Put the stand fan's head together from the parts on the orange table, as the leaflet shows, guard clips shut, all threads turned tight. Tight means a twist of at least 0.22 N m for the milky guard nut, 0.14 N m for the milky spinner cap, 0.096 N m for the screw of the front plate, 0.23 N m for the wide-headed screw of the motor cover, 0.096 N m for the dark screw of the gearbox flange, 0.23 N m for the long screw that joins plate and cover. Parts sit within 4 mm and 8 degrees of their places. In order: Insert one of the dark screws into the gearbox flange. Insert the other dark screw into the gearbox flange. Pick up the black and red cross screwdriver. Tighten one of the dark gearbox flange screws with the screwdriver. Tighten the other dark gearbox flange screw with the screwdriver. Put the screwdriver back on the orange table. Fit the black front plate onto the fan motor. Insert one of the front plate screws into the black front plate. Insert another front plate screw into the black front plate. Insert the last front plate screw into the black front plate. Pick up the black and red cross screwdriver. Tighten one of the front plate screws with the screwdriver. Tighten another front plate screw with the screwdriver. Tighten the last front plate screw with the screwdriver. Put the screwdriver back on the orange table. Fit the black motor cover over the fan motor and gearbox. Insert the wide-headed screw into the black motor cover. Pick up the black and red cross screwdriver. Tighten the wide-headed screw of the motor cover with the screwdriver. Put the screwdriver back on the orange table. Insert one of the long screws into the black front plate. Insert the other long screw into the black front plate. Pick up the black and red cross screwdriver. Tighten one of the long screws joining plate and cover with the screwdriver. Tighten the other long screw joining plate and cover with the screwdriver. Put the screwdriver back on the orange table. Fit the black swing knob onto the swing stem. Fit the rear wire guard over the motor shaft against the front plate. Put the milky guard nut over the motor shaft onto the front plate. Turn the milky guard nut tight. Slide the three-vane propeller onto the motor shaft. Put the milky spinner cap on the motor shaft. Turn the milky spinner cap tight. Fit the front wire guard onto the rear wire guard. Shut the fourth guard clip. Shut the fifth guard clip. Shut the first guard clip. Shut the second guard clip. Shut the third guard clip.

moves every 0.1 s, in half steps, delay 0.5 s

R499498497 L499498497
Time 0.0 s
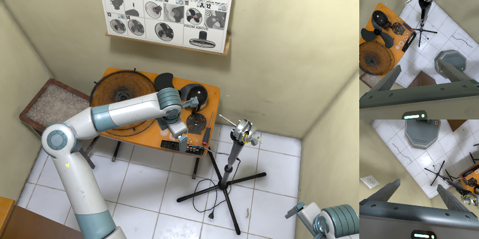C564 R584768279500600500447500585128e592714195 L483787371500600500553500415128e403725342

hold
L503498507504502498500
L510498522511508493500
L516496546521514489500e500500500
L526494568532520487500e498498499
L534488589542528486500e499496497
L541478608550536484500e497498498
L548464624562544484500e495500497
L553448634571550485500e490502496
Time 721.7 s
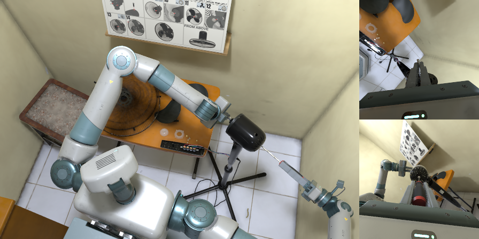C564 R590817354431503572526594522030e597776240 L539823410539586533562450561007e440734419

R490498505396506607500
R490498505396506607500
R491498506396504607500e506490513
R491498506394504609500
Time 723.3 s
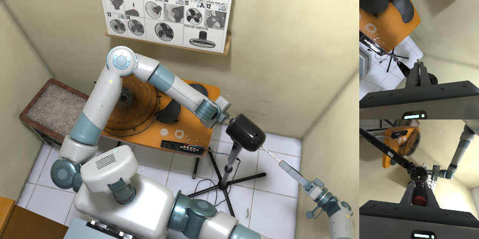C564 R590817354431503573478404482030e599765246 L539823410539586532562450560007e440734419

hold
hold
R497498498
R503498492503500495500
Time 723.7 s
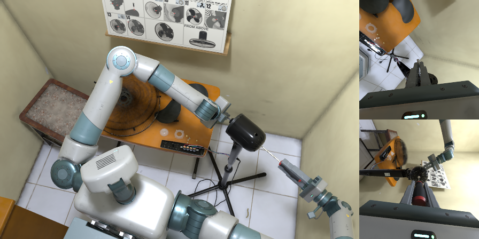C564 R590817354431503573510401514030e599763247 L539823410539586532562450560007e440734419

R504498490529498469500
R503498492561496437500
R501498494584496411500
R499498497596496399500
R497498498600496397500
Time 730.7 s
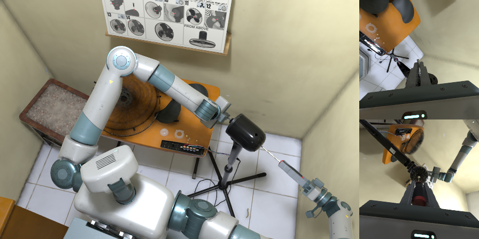C564 R589817354431503573470408475030e599765246 L539823410539586533562450560007e440734419

hold
hold
R497498498
R501498491503500495500
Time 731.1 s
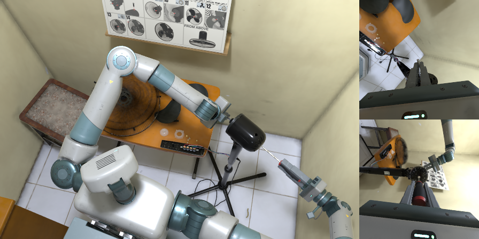C564 R589817354431503573508401511030e599764247 L539823410539586533562450560007e440734419

R501498491529498469500
R501498491558496437500
R501498494584496411500
R499498497595496401500
R498498499600496397500
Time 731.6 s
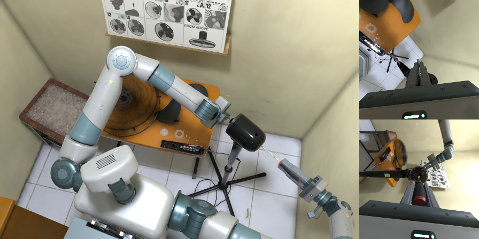C564 R589817354431503573510401513030e599764247 L539823410539586533562450560007e440734419

R497498498601494395500
R498498499602494394500e497524489
R498498499602494394500
R498498499602496394500
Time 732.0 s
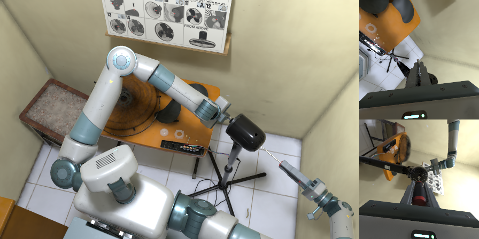C564 R590817353431503572477404483030e599765245 L539823410539586533562450560007e440734419

R498498499602496394500
R497498498602496394500
R498498499602496394500
R498498499602494394500e498524492
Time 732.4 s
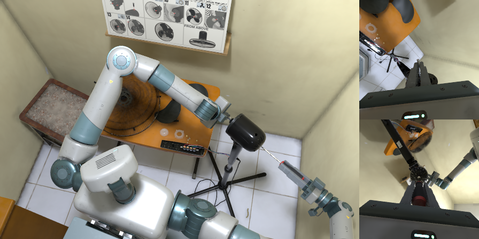C564 R590817353431503572435452440030e598768244 L539823410539586533562450560007e440734419

R497498501602494394500
R497496501602494394500
R497496501602496394500
R498496499602496394500
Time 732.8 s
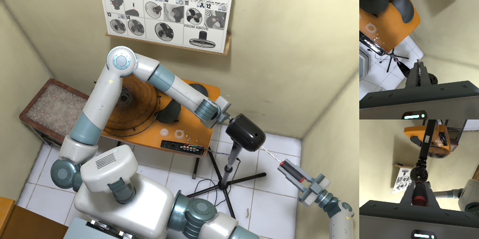C564 R590818353431503572431530434030e597771242 L539823410539586533562450560007e440734419

R498496499602496394500
R498496499602494394500e498528492
R497496498602494394500
R497496498602494394500
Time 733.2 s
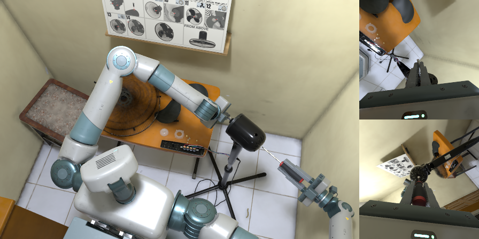C564 R590817353431503572469589467030e597774240 L539823410539586533562450560007e440734419

R497496498602494394500
R497496498602494394500
R497496498602494394500
R497496498602494394500
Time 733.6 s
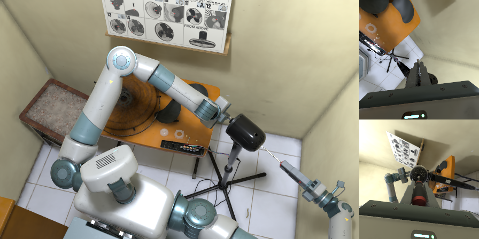C564 R590817353431504573526595520030e596778238 L539823410539586533562450560007e440734419

R497496498602494394500e494534494
R497498498602494394500
R497498498597496401500
R496498500572496427500
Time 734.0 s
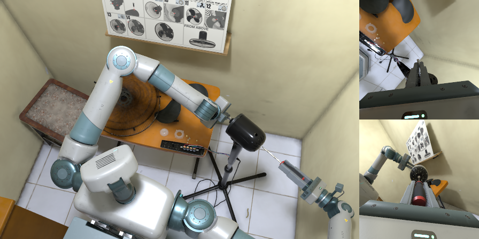C564 R590817353431503573567543561030e595781237 L539823410539586533562450560007e440734419

R497496501541498457500
hold
hold
hold
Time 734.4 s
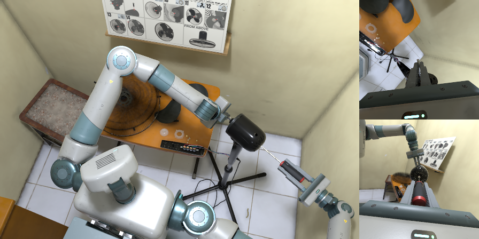C564 R590817353431503572567465565030e594786235 L539823410539586533562450560007e440734419

R497498498501500498500
hold
hold
R496496500
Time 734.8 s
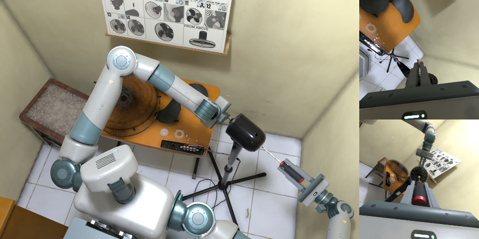C564 R590817353431503572554435554030e594788235 L539823410539586533562450560007e440734419

R494496501
R490496505
R486498510494500506500
R487498509470502533500
R491498506440502562500
R491498506417504587500
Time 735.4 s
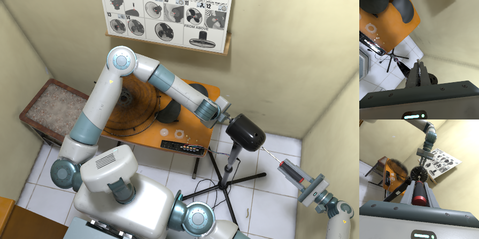C564 R590817353431503572553435554030e594788235 L539823410539586533562450560007e440734419

R492498505405504599500
R492498505399504605500e509476513
R492498505398504606500
R492498505397504605500
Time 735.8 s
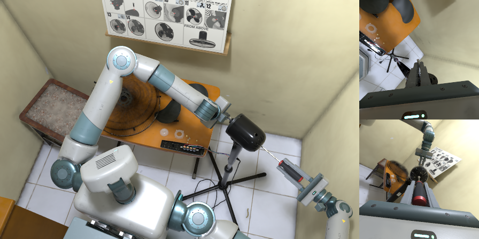C564 R589817354431503573562450560030e594786236 L539823410539586533562450560007e440734419

R492498505396504607500
R490498505396506607500
R490498505396506607500
R490498505396506607500
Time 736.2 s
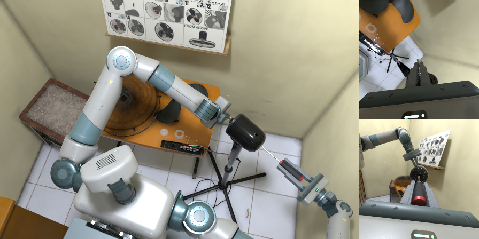C564 R590817354431503573571522567030e595782237 L539823410539586533562450560007e440734419

R491498506396506607500e508486514
R491498506396506607500e505488510
R490498505396506607500
R490498505396506607500
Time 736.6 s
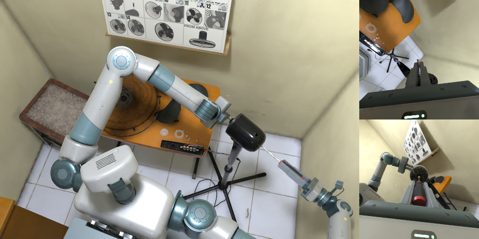C564 R589817354431503573540585534030e596778239 L539823410539586533562450560007e440734419

R490500505396506607500
R490500505396504607500
R490500505396504607500
R490498505396504607500
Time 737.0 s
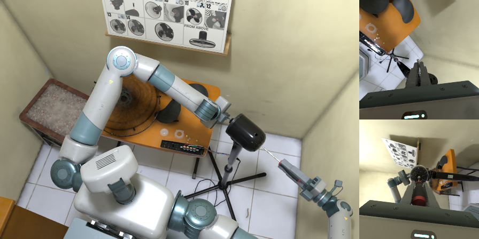C564 R589817354431503572485597481030e597775240 L539823410539586533562450561007e440734419

R490498505396504607500
R490498505396504607500e504486512
R490498505396504607500e504490509
R490498505396504607500
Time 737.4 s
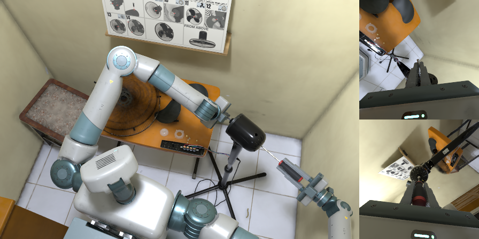C564 R589817354431503572435542437030e598772242 L539823410539586533562450561007e440734419

R490498505394504606500
R490498505396504607500
R490498505396504607500
R490498505396504607500
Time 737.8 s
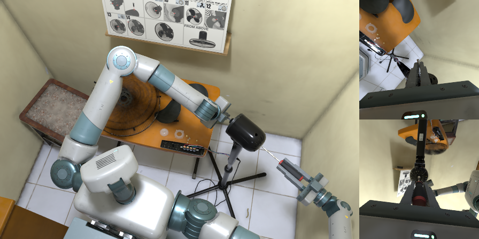C564 R589817354431502572430474434030e598769244 L539823410539586533562450561007e440734419

R490498505401504601500
R490498505426502574500
R490498505456502543500
hold
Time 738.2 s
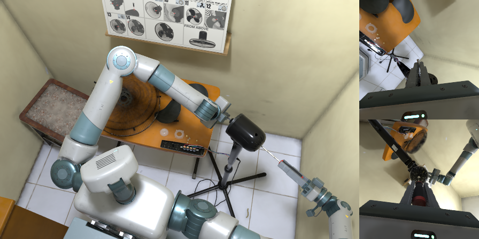C564 R589817354431502573463413468030e599767245 L539823410539586533562450561007e440734419

hold
hold
hold
R490498505467500534500e502506504
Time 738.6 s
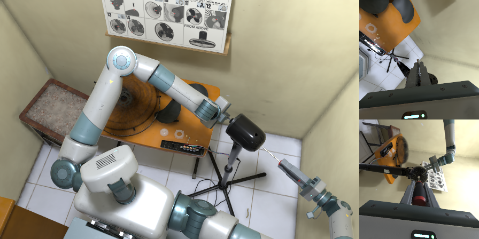C564 R589817354431503573506401509030e599764247 L539823410539586533562450561007e440734419

R490498505441502560500
R490498505441502560500
hold
hold
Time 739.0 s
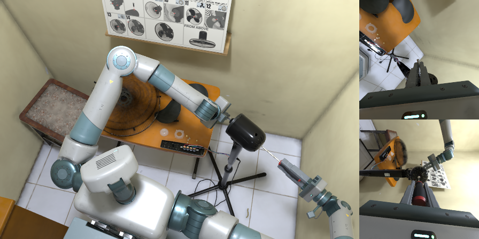C564 R589817354431503573508401512030e599764247 L539823410539586533562450561007e440734419

hold
hold
hold
R495498497529498469500
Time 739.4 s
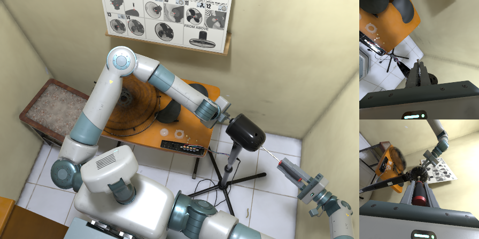C564 R589817354431503573534413535030e599763248 L539823410539586533562450561007e440734419

R501498491561496437500
R502498489584496411500
R502498489596494399500
R501498494600496397500
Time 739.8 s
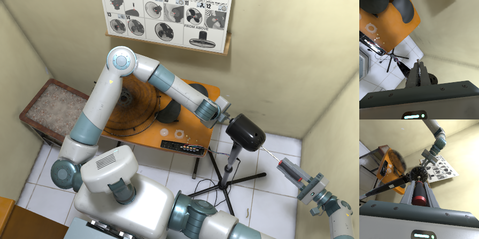C564 R589817354431503573536415538030e599763248 L539823410539586533562450561007e440734419

R499498497601494395500
R498498499601496395500e499526490
R497498498602496394500
R498498499602496394500
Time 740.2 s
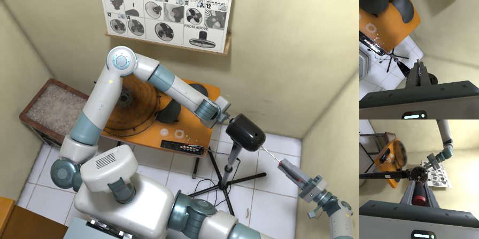C564 R590817353431503572498400503030e599764246 L539823410539586533562450560007e440734419

R497498498602496394500
R498498499601494395500
R498498499601494395500e498522492
R498498499602496394500
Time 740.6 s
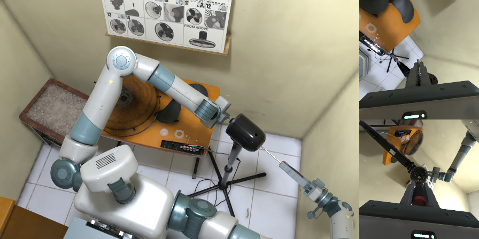C564 R590817353431503572448429453030e598767244 L539823410539586533562450560007e440734419

R498498499602496394500
R497498501602496394500
R497498501602496394500
R497496501602496394500e498526492
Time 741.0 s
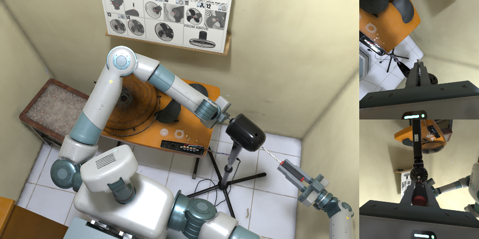C564 R590817353431503572428501431030e598770243 L539823410539586533562450560007e440734419

R498496499601496395500
R498496499601494395500
R497498498601494395500
R497496498602494394500
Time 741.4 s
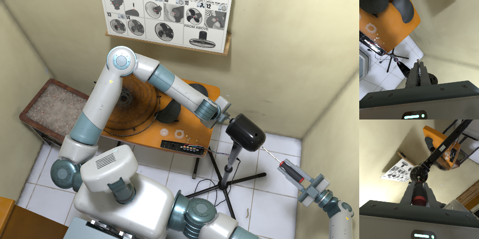C564 R590818353431503572451572451030e597773241 L539823410539586533562450560007e440734419

R497496498602496394500
R498496499602496394500e498524492
R497496498602496394500
R497496498601494395500
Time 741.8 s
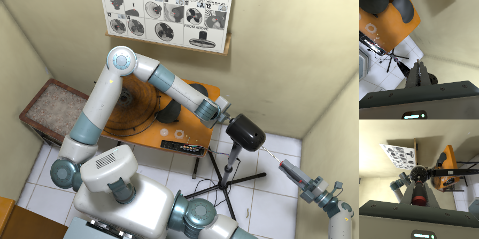C564 R590817353431503572504600499030e597776239 L539823410539586533562450560007e440734419

R497496498601494395500
R497496498601494395500e496530495 Le506502499
R497496498602496394500
R497496498602496394500
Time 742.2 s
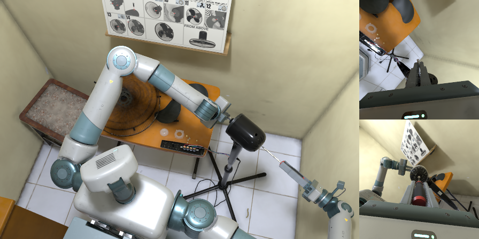C564 R590817353431503573555568549030e596779238 L539823410539586533562450560007e440734419

R497498498602496394500
R496498500602494394500
R496498500596494399500e495536497
R497498498570496426500
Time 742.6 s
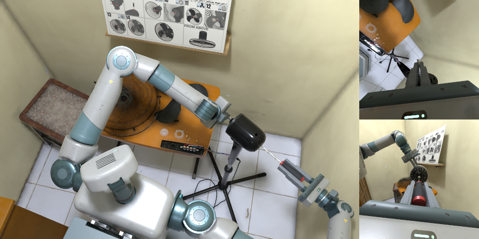C564 R590817353431503572572496569030e595784236 L539823410539586533562450560007e440734419

R498498499541498457500
hold
R498496499
hold
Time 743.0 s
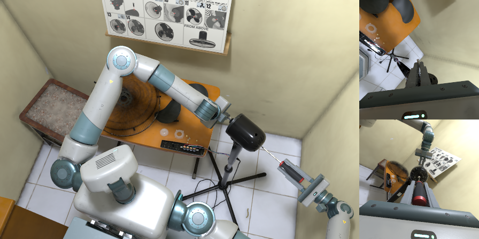C564 R590817353431503572547426548030e593789235 L539823410539586533562450560007e440734419

hold
hold
hold
R497498501
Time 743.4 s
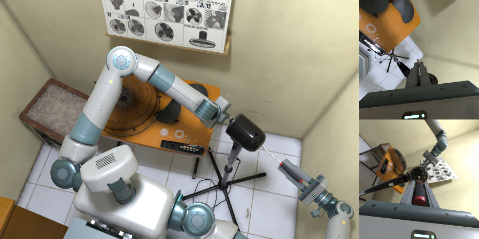C564 R590817353431503572531411534030e593791235 L539823410539586533562450560007e440734419

hold
R496498502
hold
R496496500
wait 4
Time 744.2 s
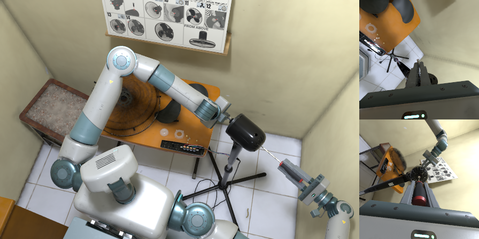C564 R590817353431503572531411534030e593791235 L539823410539586533562450560007e440734419

R498498499
hold
hold
R498496499
hold
R499496497
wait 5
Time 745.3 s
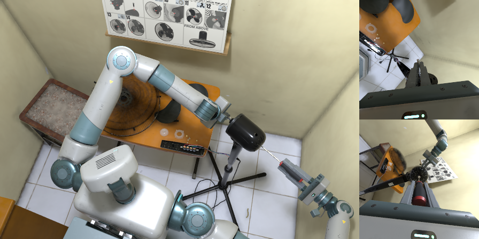C564 R590817353431503572531411534030e593791235 L539823410539586533562450560007e440734419

R494498501
R493498503
R489498507
R486498510495500504500
R487498509469502530500
R491498506440504562500
R491498506417504585500
R491496506404504598500
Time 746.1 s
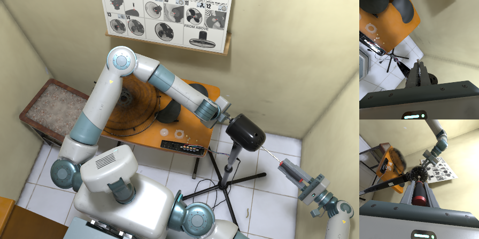C564 R590817354431503572531411534030e593791235 L539823410539586533562450560007e440734419

R492496505400504603500e510470514
R492498505398506606500e509478513
R492498505398506606500
R491498506397506605500
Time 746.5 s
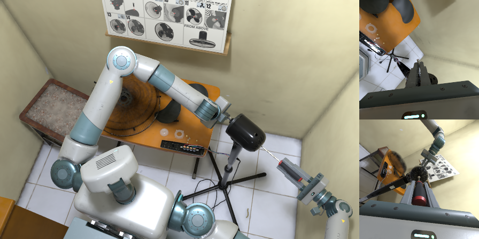C564 R589817354431503572547426548030e594788236 L539823410539586533562450560007e440734419

R491496506397506605500
R491498506397506605500
R491498506397506605500
R491498506397506608500
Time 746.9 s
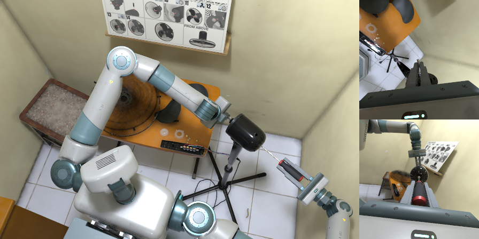C564 R589817354431503572572492569030e595784237 L539823410538586533562450560007e440734419

R491498506396506607500e505482510
R491498506396506607500e505488510
R491498506398504604500
R491498506398506604500
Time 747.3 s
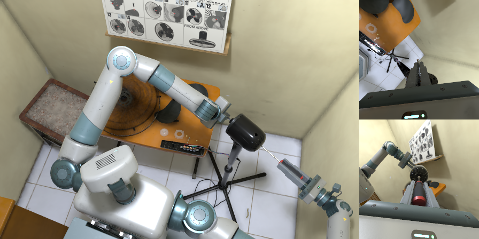C564 R589817354431503572556565551030e596779239 L539823410538586533562450561007e440734419

R491498506398506604500
R490498505397506605500
R490498505397506605500
R491498506396506607500
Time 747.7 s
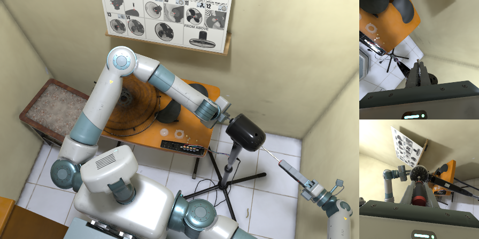C564 R589817354431503572506600502030e597777240 L539823410538586533562450561007e440734419

R491498506396504607500e506488513
R491498506397504605500e506490513
R490498505398504604500e506490513
R490498505398504604500e504486509
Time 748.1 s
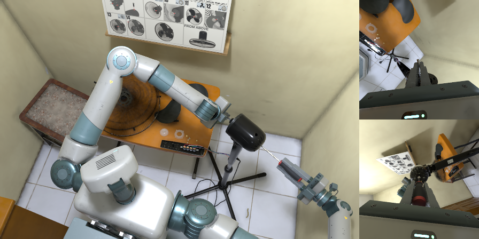C564 R589817354431503572454575453030e597773241 L539823410538586533562450561007e440734419

R490498505398506604500
R490498505397504605500
R490498505397504605500
R491498506396504607500
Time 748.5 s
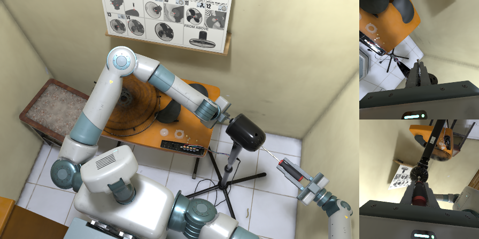C564 R589817354431503572428505431030e598771243 L539823410538586533562450561007e440734419

R489498507396504607500
R489498507401504601500
R489498507428504573500
R490498505457502542500
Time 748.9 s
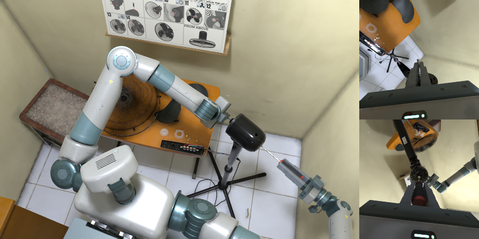C564 R589817354431503573444434450030e598768244 L539823410538586533562450561007e440734419

hold
hold
hold
hold
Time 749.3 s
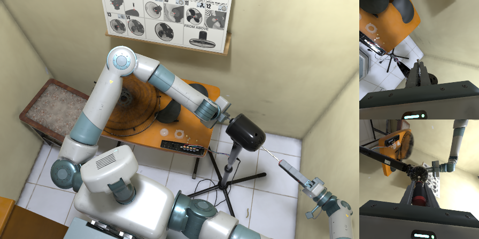C564 R589817354431503572493400497030e599765246 L539823410539586533562450561007e440734419

R489498507467500534500e502504504
R489498507440502562500e503500507
R489498507440502562500
hold
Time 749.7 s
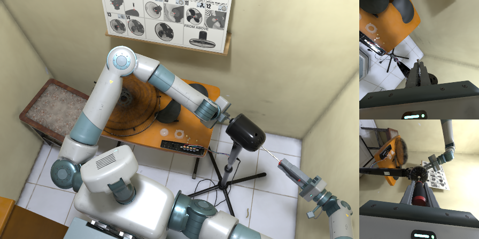C564 R589817354431503573506401509030e599764247 L539823410539586533562450561007e440734419

R489498507481500519500
hold
hold
R490498505496500502500
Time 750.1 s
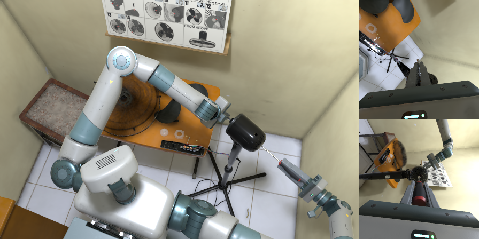C564 R589817354431503573523406526030e599764247 L539823410539586533562450561007e440734419

hold
hold
R494498501
R500498496502500497500
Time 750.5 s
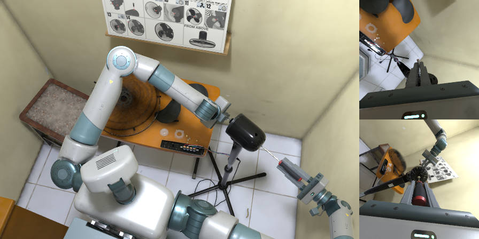C564 R589817354431503572534413535030e599764247 L539823410539586533562450561007e440734419

R501498494528498470500
R501498494558498437500
R500498496583496413500
R498498496595496401500
R497498498600494397500
R497498498601494395500
R498498499602494394500e497526486
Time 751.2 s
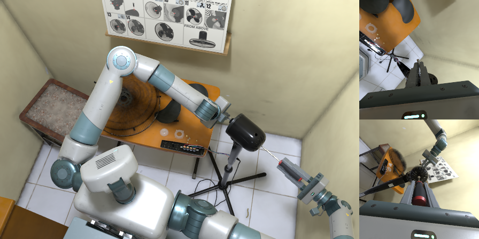C564 R590817354431503572523406526030e599764247 L539823410539586533562450560007e440734419

R498498499602496394500
R498498499602496394500
R497498501596496399500
R496498500570496426500
